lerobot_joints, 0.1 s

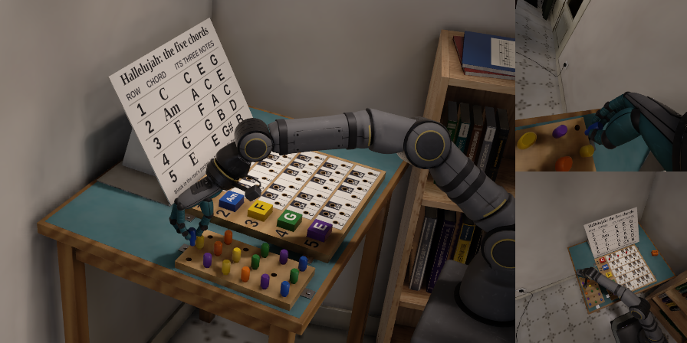R joints -6 43 33 58 -20 47 -4, 601 278 73, 0 0 -100, 80 60 0, 9, tips 13 28 104, 20 48 105, 6 51 105. Torso joints 349. Base. Camera 45 1283 918, 34 -78 -52, -90 -43 7
{"j1.pos": -6.3, "j2.pos": 43.3, "j3.pos": 32.9, "j4.pos": 57.9, "j5.pos": -19.7, "j6.pos": 47.2, "j7.pos": -4.0, "grip.pos": 12, "thumb_x.pos": 12.6, "thumb_y.pos": 28.0, "thumb_z.pos": 103.7, "index_x.pos": 19.7, "index_y.pos": 48.5, "index_z.pos": 105.3, "middle_x.pos": 5.5, "middle_y.pos": 51.4, "middle_z.pos": 104.6, "t1.pos": 349.5, "forward.pos": 0.0, "left.pos": 0.0, "turn_left.pos": 0.0}

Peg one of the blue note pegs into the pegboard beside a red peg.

{"j1.pos": 2.1, "j2.pos": 36.0, "j3.pos": 33.2, "j4.pos": 66.8, "j5.pos": -16.3, "j6.pos": 45.4, "j7.pos": -4.5, "grip.pos": 0, "thumb_x.pos": 13.6, "thumb_y.pos": 34.9, "thumb_z.pos": 101.8, "index_x.pos": 19.1, "index_y.pos": 44.9, "index_z.pos": 103.7, "middle_x.pos": 5.4, "middle_y.pos": 48.5, "middle_z.pos": 103.3, "t1.pos": 349.4, "forward.pos": -0.1, "left.pos": 0.0, "turn_left.pos": 0.0}
